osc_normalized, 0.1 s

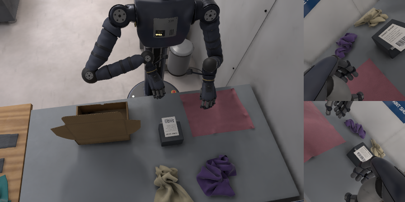R 333 -51 121, 9 3 -100, 93 35 9, 35, tips 15 22 124, 21 72 125, 4 72 125, -12 72 121, -27 74 109. L 444 169 150, 0 0 -100, -100 8 0, 35, tips 14 -22 124, 21 -72 126, 4 -72 125, -12 -72 122, -27 -74 109. Base. Camera 987 -211 1196, -49 9 -87, 14 99 3

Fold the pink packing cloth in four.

[-0.001, 0.043, -0.012, -0.005, 0.007, 0.061, 0.27, 0.000, 0.000, 0.000, 0.000, 0.000, 0.000, 0.000, 0.000, 0.000, 0.000, 0.000, 0.000, 0.000, 0.000, 0.000, 0.032, -0.006, -0.015, 0.001, 0.001, -0.080, 0.28, 0.000, 0.000, 0.000, 0.000, 0.000, 0.000, 0.000, 0.000, 0.000, 0.000, 0.000, 0.000, 0.000, 0.000, 0.000, 0.000, 0.000, 0.000]
